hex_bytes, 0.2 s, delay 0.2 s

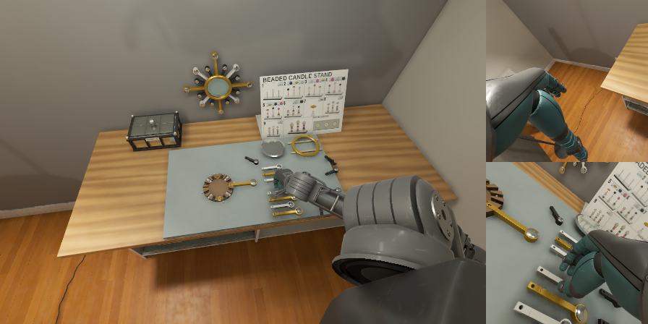R 146 762 423, 0 100 0, -14 0 99, 17, tips 15 31 124, 24 63 125, 7 63 125, -10 40 66. L -404 373 -37, 0 100 0, 93 0 -38, 96, tips 15 12 123, 21 -106 124, 4 -106 125, -13 -107 122. Base. Head -68 54. Camera 816, 0 81 59, 100 0 0

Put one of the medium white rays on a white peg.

80A7FF866800800800D40800800800800800800800800800800800800800800800800800800000800800800800800800800800800800800800800800800800800
